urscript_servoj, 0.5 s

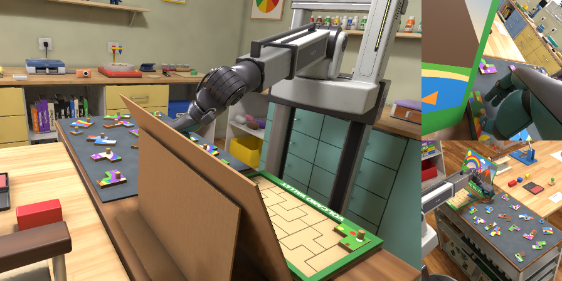R joints -3 80 148 -36 -67 77, 731 -58 53, 1 0 -100, 45 -89 0, 24, tips 15 28 122, 24 67 123, 6 67 122, -8 32 78, -18 32 70. Torso joints 645. Base. Camera 1194 398 360, -76 -56 -34, -62 78 9
servoj([-0.0538, 1.3907, 0.148, -0.6354, -1.1744, 1.3479])
rq_move(190)
set_thumb([0.015, 0.028, 0.122])
set_index([0.024, 0.067, 0.123])
set_middle([0.006, 0.067, 0.122])
set_ring([-0.008, 0.032, 0.078])
set_little([-0.018, 0.032, 0.070])
set_torso([0.645])
set_base([0.000, 0.000, 0.0000])

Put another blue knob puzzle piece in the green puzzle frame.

servoj([-0.0557, 1.3572, 0.151, -0.6445, -1.1481, 1.3708])
rq_move(189)
set_ring([-0.008, 0.031, 0.077])
